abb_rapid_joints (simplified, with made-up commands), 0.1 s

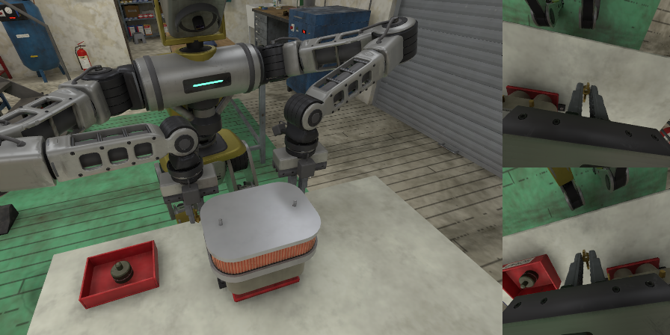R joints 91 41 -97 135 -94 84 -76, 286 -115 75, 0 1 -100, 17 99 1, 13. L joints 109 38 -114 126 -84 72 -107, 334 122 88, 0 0 -100, 18 98 0, 13. Torso joints 378. Base. Camera 734 -176 521, -74 33 -59, 43 90 -3
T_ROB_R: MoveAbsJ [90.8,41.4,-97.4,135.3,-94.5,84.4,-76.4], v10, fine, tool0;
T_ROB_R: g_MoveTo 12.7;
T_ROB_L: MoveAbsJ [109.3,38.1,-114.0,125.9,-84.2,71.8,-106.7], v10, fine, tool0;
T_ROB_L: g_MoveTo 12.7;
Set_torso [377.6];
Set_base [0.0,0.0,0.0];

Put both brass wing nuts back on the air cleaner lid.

T_ROB_R: MoveAbsJ [96.6,41.6,-91.8,134.9,-84.6,88.1,-77.4], v300, fine, tool0;
T_ROB_R: g_MoveTo 0.0;
T_ROB_L: MoveAbsJ [115.6,39.3,-109.6,125.3,-75.1,76.9,-109.4], v300, fine, tool0;
T_ROB_L: g_MoveTo 0.1;
Set_torso [376.4];
